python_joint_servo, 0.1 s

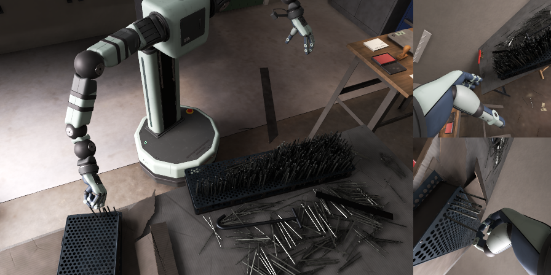R joints 135 68 -42 76 -38 17 -105, 365 -734 150, 20 -75 -63, 96 28 -3, 0, tips 14 32 91, 16 45 92, 5 37 57, -9 35 51. L joints 152 41 47 113 59 -7 -23, 504 220 409, 0 0 -100, -100 0 0, 81, tips 13 10 103, 18 -89 104, 3 -89 105, -11 -90 102. Torso joints 624. Base. Camera 987 -880 1161, -42 49 -76, 73 68 4
right.servo_j([2.356, 1.195, -0.737, 1.333, -0.659, 0.296, -1.841])
right.gripper.move(0.000)
right.move_thumb(0.014, 0.032, 0.091)
right.move_index(0.016, 0.045, 0.092)
right.move_middle(0.005, 0.037, 0.057)
right.move_ring(-0.009, 0.035, 0.051)
left.servo_j([2.650, 0.713, 0.828, 1.975, 1.038, -0.131, -0.396])
left.gripper.move(0.081)
left.move_thumb(0.013, 0.010, 0.103)
left.move_index(0.018, -0.089, 0.104)
left.move_middle(0.003, -0.089, 0.105)
left.move_ring(-0.011, -0.090, 0.102)
torso.move(0.624)
base.move(0.000, 0.000, 0.000)

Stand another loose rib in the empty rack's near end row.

right.servo_j([2.336, 1.222, -0.717, 1.352, -0.696, 0.354, -1.902])
right.move_thumb(0.015, 0.035, 0.089)
right.move_index(0.017, 0.042, 0.090)
right.move_ring(-0.008, 0.035, 0.051)
